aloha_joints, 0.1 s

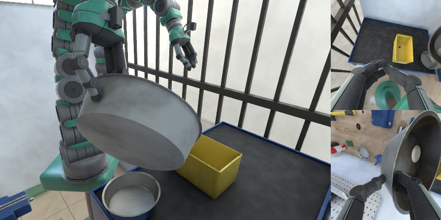R joints 55 -5 -6 22 -1 28 -115, 260 -533 332, 6 -47 -88, 51 77 -37, 0, tips 0 -7 145, 12 8 146, -12 10 146. L joints -38 -2 3 22 1 21 87, 450 -108 305, 39 -44 -81, -66 -75 9, 0, tips 0 3 144, 12 -6 147, -12 -6 146. Camera 374 -838 435, -1 92 -40, 100 3 3
[-0.662, -0.036, 0.049, 0.387, 0.024, 0.365, 1.519, 0.00, 0.000, 0.003, 0.144, 0.012, -0.006, 0.147, -0.012, -0.006, 0.146, 0.952, -0.094, -0.107, 0.377, -0.012, 0.494, -2.015, 0.00, 0.000, -0.007, 0.145, 0.012, 0.008, 0.146, -0.012, 0.010, 0.146]

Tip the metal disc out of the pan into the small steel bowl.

[-0.613, -0.053, 0.102, 0.395, -0.062, 0.379, 1.479, 0.00, 0.000, 0.004, 0.144, 0.012, -0.005, 0.146, -0.012, -0.006, 0.146, 0.959, -0.103, -0.163, 0.389, -0.017, 0.486, -1.979, 0.00, 0.000, 0.013, 0.136, 0.012, -0.013, 0.134, -0.012, -0.015, 0.131]
